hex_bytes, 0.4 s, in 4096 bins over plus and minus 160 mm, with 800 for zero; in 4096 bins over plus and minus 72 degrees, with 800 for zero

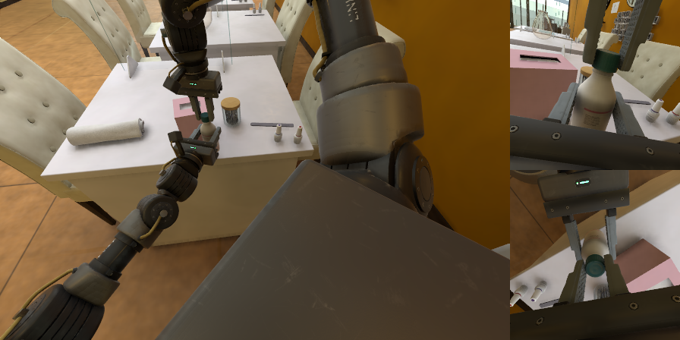R -143 346 479, 0 100 0, -99 0 16, 27. L -141 404 487, 24 1 97, 97 0 -24, 47. Camera 526, 0 78 63, 100 0 0

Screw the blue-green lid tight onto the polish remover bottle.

7F280B8108097FED28FF2800800800800800800A90
